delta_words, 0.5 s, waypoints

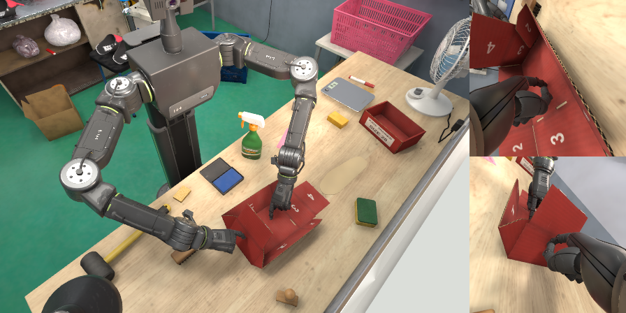R -17 867 326, 15 99 3, 98 -15 15, 0, tips 28 66 79, 24 91 102, 5 34 53, -9 31 49, -19 31 46. L 178 900 473, 36 93 -9, 61 -16 77, 0, tips 27 -66 79, 25 -98 100, 4 -34 54, -8 -32 50, -18 -32 46. Base. Camera 919, 0 79 61, 100 0 0

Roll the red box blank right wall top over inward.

R right 9 down 3 away 5 tipaway 0t500500501i500501500m500500501r500500500l500500500 L right 5 down 12 away 3 tipaway 2 tipright 2t500500500i499533507m500500500r500500500l501500500 B500500500
